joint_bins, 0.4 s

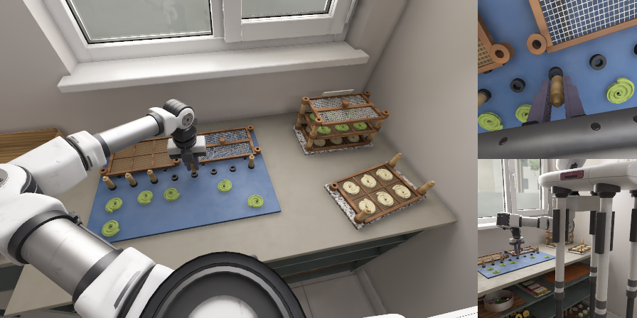R joints -61 97 102 108 87 76 137, 713 63 823, 0 -1 -100, -6 -100 1, 17. Torso joints 614. Base. Head -10 50. Camera 245 -13 1401, 63 -11 -77, -18 -98 0

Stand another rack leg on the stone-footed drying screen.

146 133 123 144 125 131 94 28 128 128 128 128 128 128
